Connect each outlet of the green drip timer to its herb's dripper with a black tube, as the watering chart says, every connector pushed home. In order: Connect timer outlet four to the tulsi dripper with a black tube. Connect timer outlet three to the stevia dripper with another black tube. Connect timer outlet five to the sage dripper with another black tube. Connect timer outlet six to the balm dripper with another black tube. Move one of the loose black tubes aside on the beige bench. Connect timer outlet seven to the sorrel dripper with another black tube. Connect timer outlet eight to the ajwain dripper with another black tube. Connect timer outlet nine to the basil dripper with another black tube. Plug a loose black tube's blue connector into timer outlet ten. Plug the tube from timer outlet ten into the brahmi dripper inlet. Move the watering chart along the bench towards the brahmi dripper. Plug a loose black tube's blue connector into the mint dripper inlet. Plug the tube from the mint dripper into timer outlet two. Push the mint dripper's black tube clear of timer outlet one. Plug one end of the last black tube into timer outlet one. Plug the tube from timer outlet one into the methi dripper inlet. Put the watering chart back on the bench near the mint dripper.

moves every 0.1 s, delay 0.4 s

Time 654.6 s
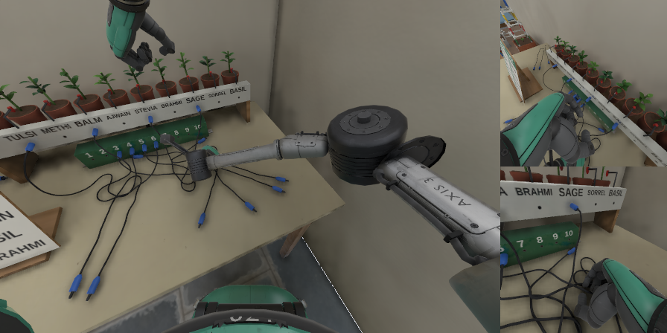C550 R454617351454586521541500591004t517532607i518559608m506544574r490540566l478539559e543544299 L447533359522581553596473501015t517474606i517432608m507456574r490460566l479460559e399506280 E500543

Rt500503500i501495499
Rt500505499i501495498
Rt500505499
Rt501504497i501496497m500500499
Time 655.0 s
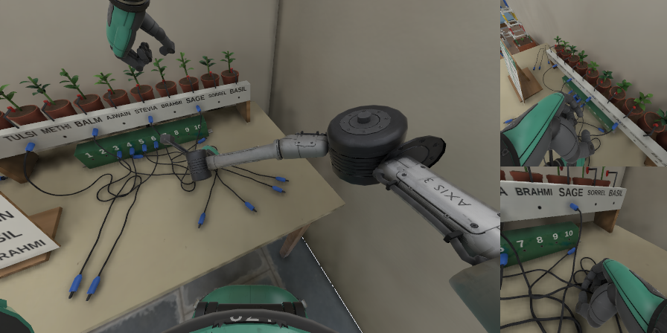C550 R454617351454586521541500591000t517536607i519553608m506544574r490540566l478539559e543544299 L447533359522581553596473501015t517474606i517432608m507456574r490460566l479460559e399506280 E500543

Rt501508495i502492494m500500497r500500497l501501498
Rt501511493i502489492
Ri502490493m500500497r500500497l501500497
Ri502490494m500500497r500500497l501500498
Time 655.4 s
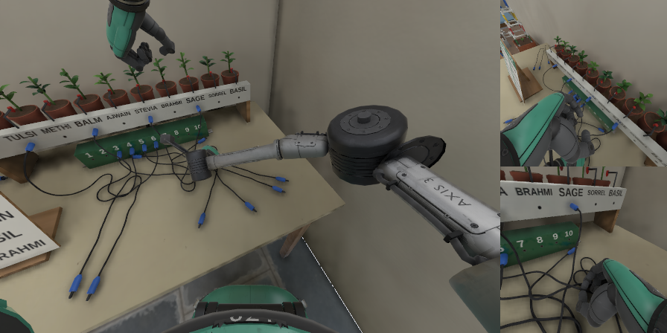C550 R454617351454586521541500591000t517537608i519552609m506544574r490540566l478539559e543544299 L448533359522581553596473501015t517474606i517432608m507456574r490460566l479460559e399506280 E500543

Rt501510495m500500497l500500498
Rm500500497r500500497l500500498
Rm500500497r500500497l500500498
Rm500500497l500501498
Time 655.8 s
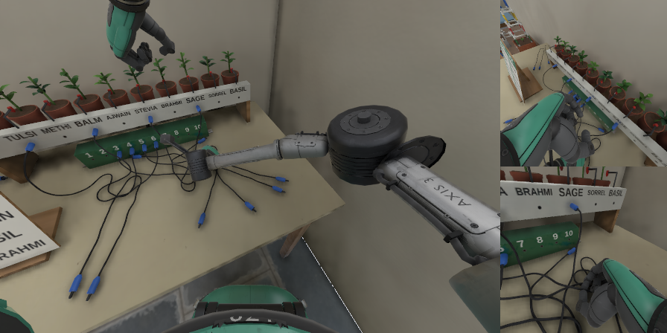C550 R454617351454586521541500591000t518538606i519551608m506544571r490540563l479540557e543544299 L448533359522581553596473501015t517474606i517432608m507456574r490460566l479460559e399506280 E500543

Rm500500497r500501497l500501498
R501499500m500500497l500501498
R504499501l500501498 L498500497
R508497502500501500500m500501498r500501499e509503501 L496500494
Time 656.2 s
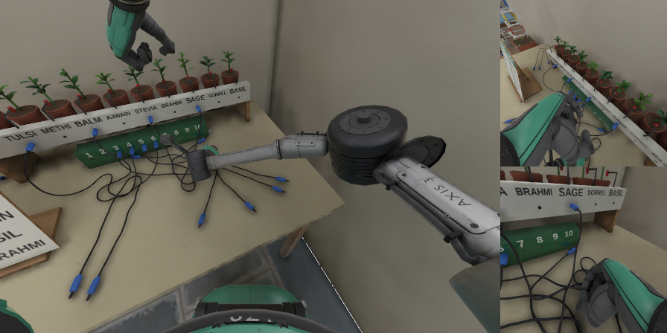C550 R454617351454586521541500591000t518538606i520551608m506544567r490540559l479540554e543544299 L448533359522581553596473501015t517474606i517432608m507456574r490460566l479460559e399506280 E500543

R514495505499502501500e515502502 L492501489501501499500
R520493507498504501500r500501499 L489501485501502499500
R523492508498505501500r500501499 L487501483501502499500
R524491508498505501500 L486501483
